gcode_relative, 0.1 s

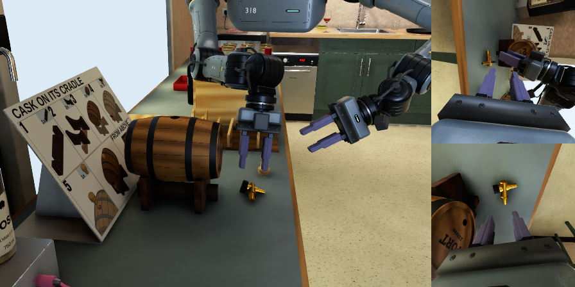R 627 22 95, 30 -4 -95, -25 96 -11, 40. L 573 141 144, 31 -84 -44, -8 -49 87, 33. Base. Camera 1455 124 464, -91 -21 -36, -22 97 0

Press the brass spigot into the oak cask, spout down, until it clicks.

T1 G91 G1 X-1.8 Y1.7 Z-3.6 A-0.2 B0.4 C-1.8 S39.5
